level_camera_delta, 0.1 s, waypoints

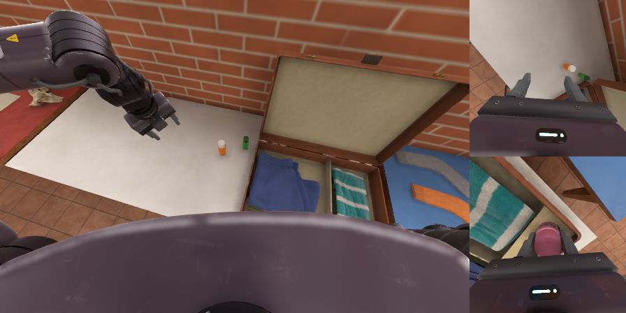R 562 689 4, 0 100 0, 51 0 -86, 49. L -222 399 325, 0 96 27, 75 -17 64, 69. Base. Camera 756, 0 87 49, 100 0 0

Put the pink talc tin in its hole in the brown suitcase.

R499499500499501500510 L500500500500500499500 B500500500
